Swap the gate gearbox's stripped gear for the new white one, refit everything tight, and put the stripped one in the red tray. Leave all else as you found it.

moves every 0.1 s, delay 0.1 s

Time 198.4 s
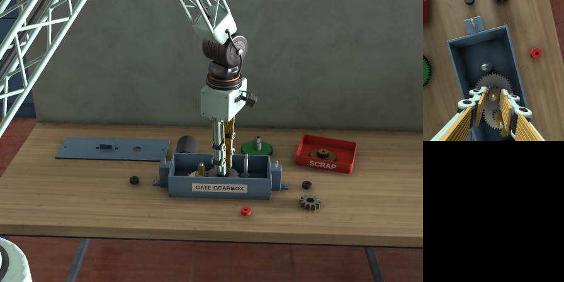C530 R510703569500600500457500410030e457524520

R500468501500500500511
R504467506500499500500
R509473514499498500500
R516484528499497501500
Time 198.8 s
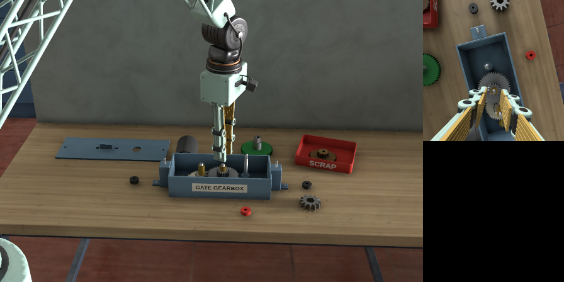C530 R511690571501600500459501409041e453518516

R522492539500497501500
R526500545500496500500
R527504546500496500500
R527508547501496499500
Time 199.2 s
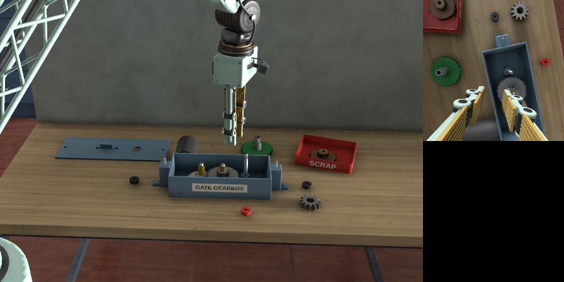C530 R521688588499600499464499407041e458528525

R528512546501496499500
R526515546502496499500
R526519545502496499500
R522522538
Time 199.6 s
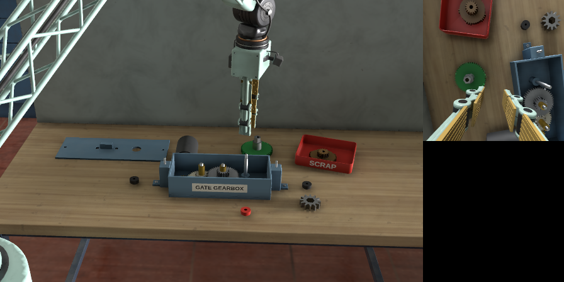C530 R531692605498600498468498405041e466543537

R518525530502498498500
R511521519
R506516510
R502509503
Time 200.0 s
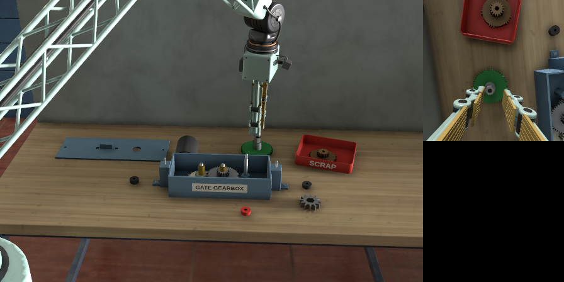C530 R537701616499600498471498404041e470554544

hold
hold
hold
R500504500
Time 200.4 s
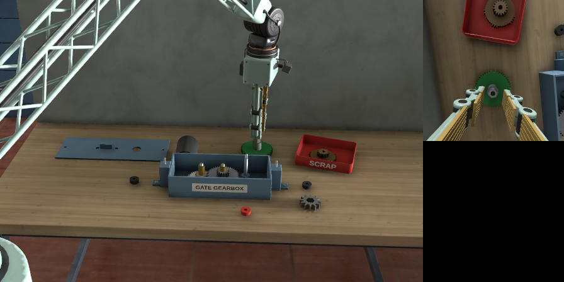C530 R537702616500600500471500404041e470553543

R500509501
R500515501
R500519501
R500520501
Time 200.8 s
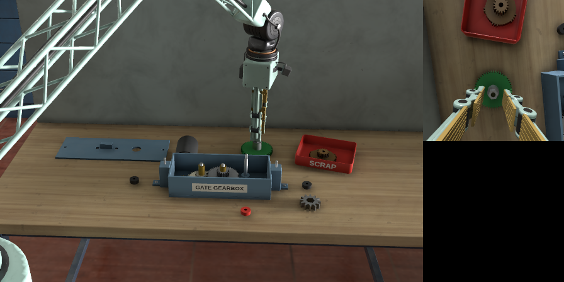C530 R537706616500600500471500404041e471556545

R500518501
R500513500
R501508500
R500505500
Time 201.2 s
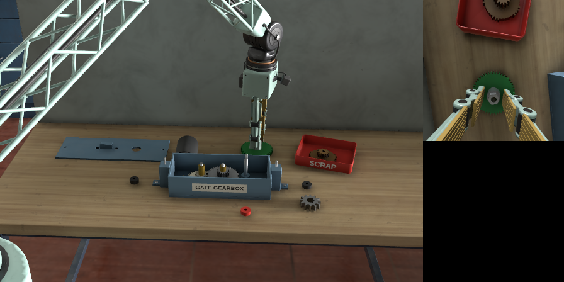C530 R537713616500600500471500404041e472560546

R500502500
hold
R500500500500500500481
R500500500
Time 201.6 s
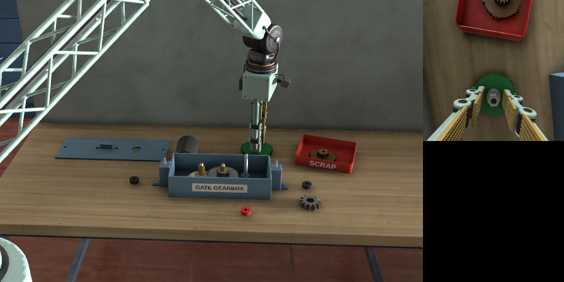C530 R538714617500600500471500404041e472560547

hold
hold
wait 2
R500500500500500500493
R500500500500500500504
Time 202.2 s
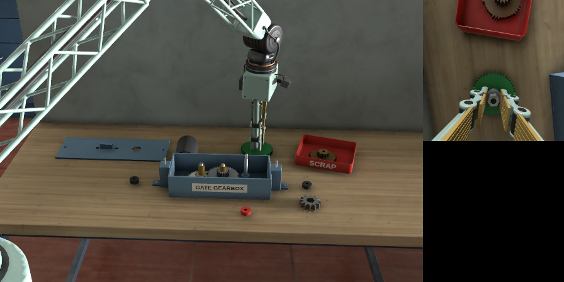C530 R538714617500600500471500404027e472560547

hold
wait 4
R500494500
R500487498
R498475493
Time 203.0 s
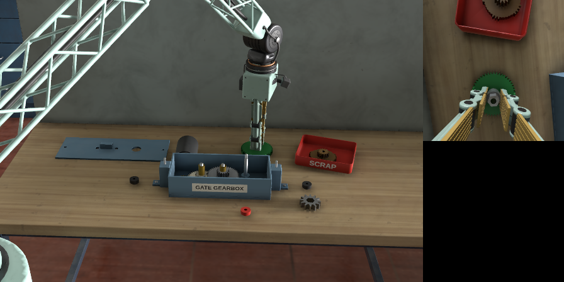C530 R538713616500600500471500404027e472558546

R497466486500501500500
R494461474
R492463465500501501500
R490466459499501501500
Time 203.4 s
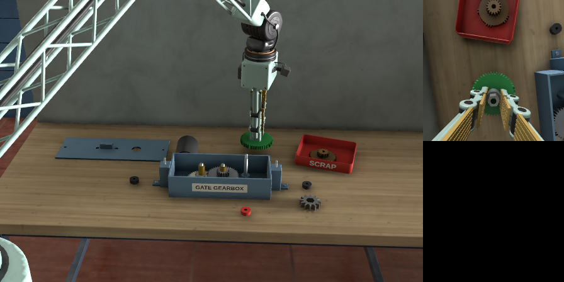C530 R536699609501600501470501405027e467544537

R489469457
R488473455498501502500
R489475452498502502500
R489479451
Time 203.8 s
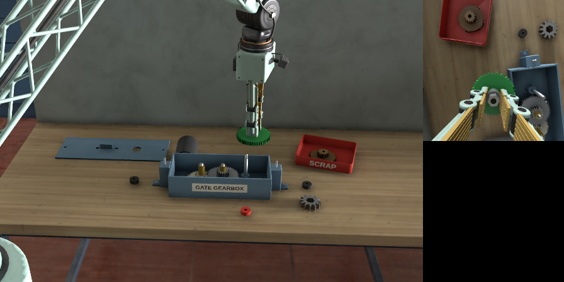C530 R531687590501600502468502405027e462529523

R489484452498501501500
R490493458498501501500
R492502467
R495509480497501501500
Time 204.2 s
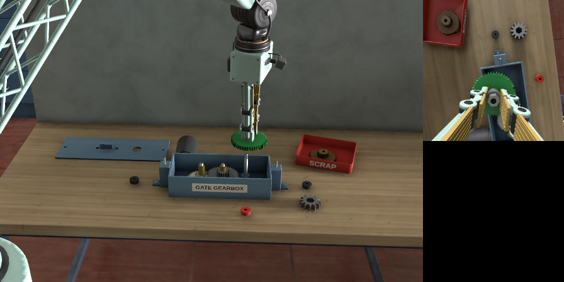C530 R526682570501600502466502406027e458519512

R498511491498501501500
R499508498
hold
hold
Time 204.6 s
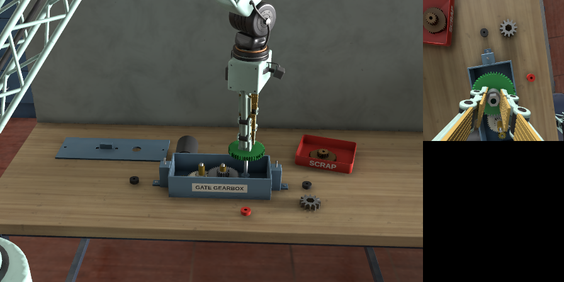C530 R526686568500600500465500406027e459521512

hold
R500502500
R501505500500499500500
R501509500
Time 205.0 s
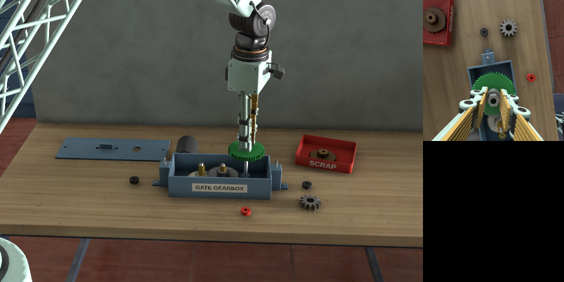C530 R526686568500600500466500406027e460521513

R500511500500499500500
R500513499
R500514500
R500518500
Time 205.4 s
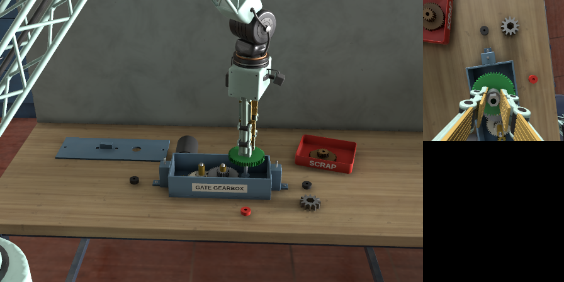C530 R526691568500600500467500406027e462524515

R499522500
R499524500
R499521500
R500516500
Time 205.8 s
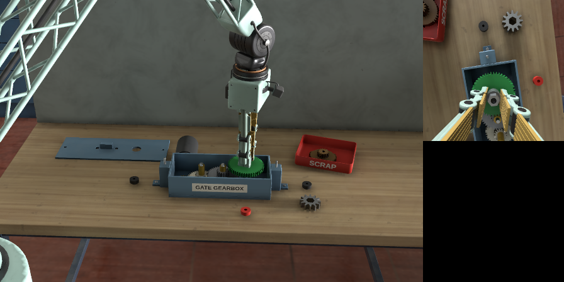C530 R526700568500600500467500406027e466528518

R500511500
R500505500
hold
hold
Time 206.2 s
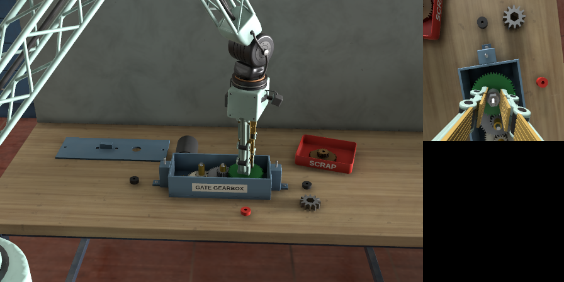C530 R525704568500600500467500406027e467530519

R500502500500500500514
hold
hold
hold
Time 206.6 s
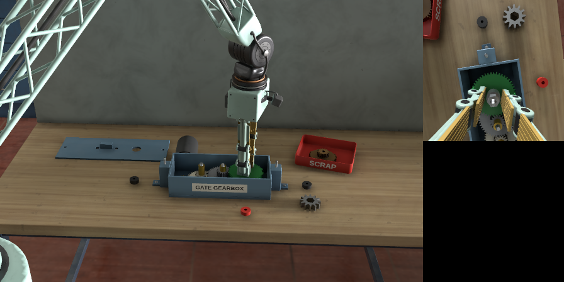C530 R525705568500600500467500406041e467530519

hold
R500499500
hold
hold
hold
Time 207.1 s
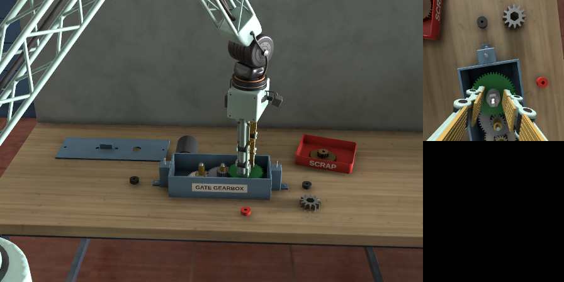C530 R525705568500600500467500406041e467530519

R500494500
R500486500
R500474500
R500465500
R500461500
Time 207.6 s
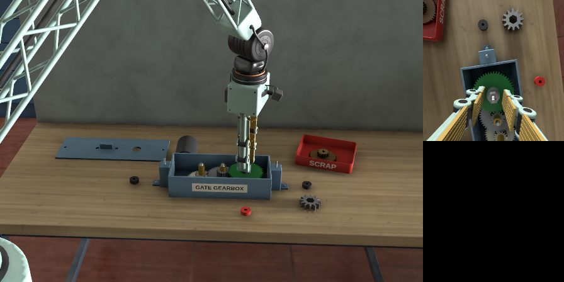C530 R526697568500600500467500406041e463525515

R497463501500500501493
R487471506499499501500
R476479511499498500500
R463488518499497500500
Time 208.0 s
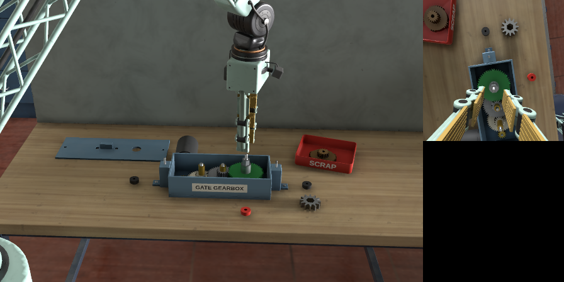C530 R522683569500600500468500405036e455518512

R454495521500497501500
R451501524500496501500
R450503523500496501500
R450505523500496501500
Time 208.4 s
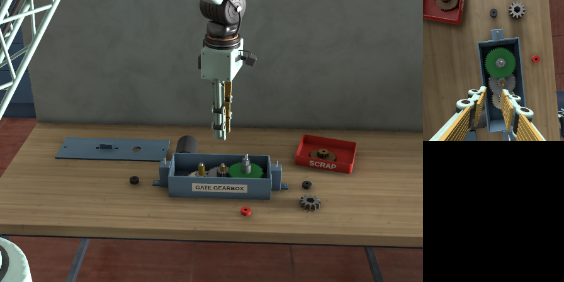C530 R501681580501600500473500404034e443514517

R450507523500496501500
R450508524500496502500
R450509524501496502500
R451510523501496502500
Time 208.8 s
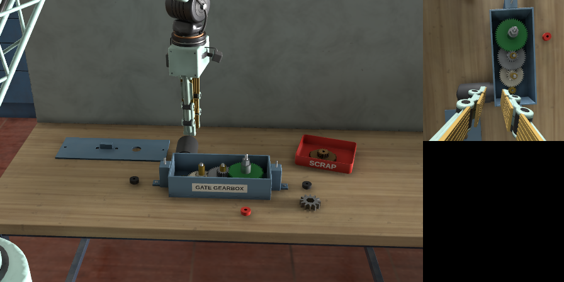C530 R482684588501600499478499403034e433513524

R450510522501496502500
R451512523501497501500
R451512523501497501500
R451514523500496502500
